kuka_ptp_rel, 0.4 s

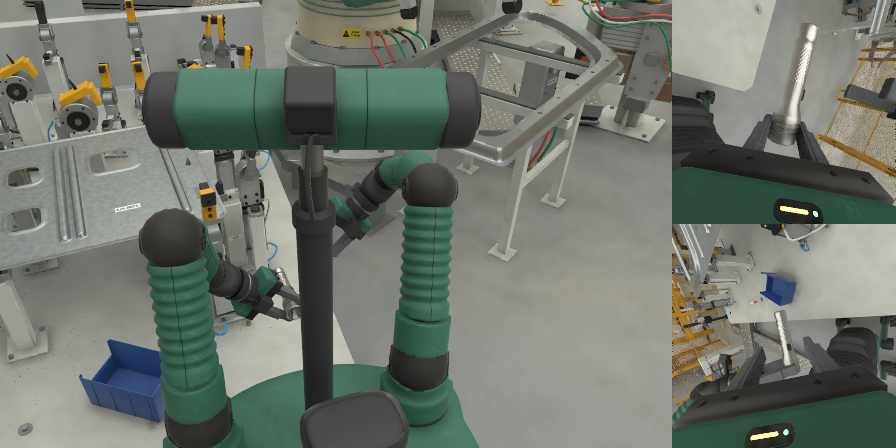R joints 26 22 15 102 40 72 -30, 476 -115 560, 0 70 -71, 0 -71 -70, 65. L joints -6 11 5 135 75 42 -45, 387 -40 484, 13 -69 -71, 7 -71 71, 41. Torso joints 711. Base. Camera -570 159 1442, 77 -24 -59, -30 -95 0

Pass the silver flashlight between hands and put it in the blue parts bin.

R: PTP_REL {A1 -0.11, A2 0.27, A3 -0.16, A4 0.54, A5 0.14, A6 -0.60, A7 -0.61}
L: PTP_REL {A1 -0.46, A2 0.89, A3 -0.51, A4 0.33, A5 1.34, A6 -0.28, A7 -1.85}
L: GRIP(31.9)
SET_torso({t1 -35.8})
